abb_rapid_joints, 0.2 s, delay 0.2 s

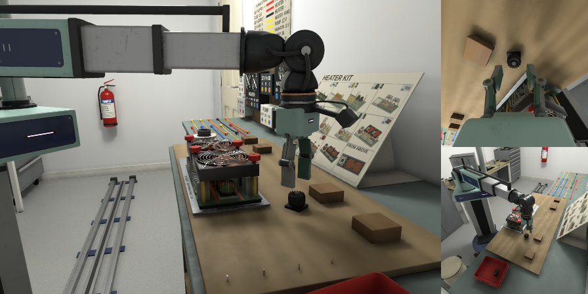R joints -34 87 114 114 0 -87 43, 622 383 80, 1 0 -100, -15 -99 0, 47. Torso joints 699. Base. Camera 829 -141 276, -58 78 -24, 81 59 -3
MoveAbsJ [-33.9,87.4,114.3,114.3,-0.2,-87.2,42.6], vmax, fine, tool0;
g_MoveTo 46.8;
Set_torso [698.9];
Set_base [0.0,0.0,0.0];

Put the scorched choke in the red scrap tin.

MoveAbsJ [-33.9,84.8,116.3,116.3,-0.2,-84.6,42.6], vmax, fine, tool0;
